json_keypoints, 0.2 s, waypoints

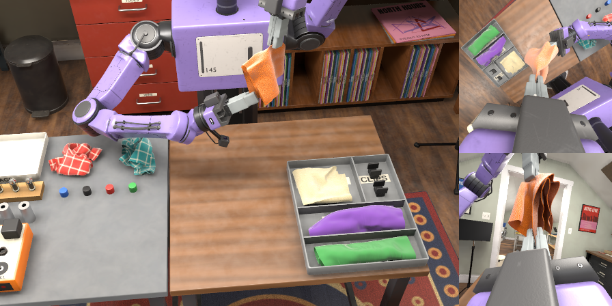R 449 34 313, 6 88 47, 93 -22 31, 7. L 424 88 457, 16 -16 -97, -71 -71 0, 4. Base. Camera 1461 -80 1177, -69 4 -72, 8 100 -2
{"right": {"points": [441.8, -72.2, 257.3, 435.8, 36.8, 309.1, 461.3, 30.7, 317.5]}, "left": {"points": [404.9, 106.6, 573.9, 415.7, 79.3, 457.0, 432.3, 95.9, 457.0]}, "base": [0.0, 0.0, 0.000]}

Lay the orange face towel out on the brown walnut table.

{"right": {"points": [442.0, -72.7, 258.3, 435.2, 36.8, 309.1, 461.9, 30.7, 317.6]}, "left": {"points": [406.0, 106.7, 574.2, 416.1, 79.1, 457.2, 433.0, 95.8, 457.2]}, "base": [0.1, 0.0, 0.000]}
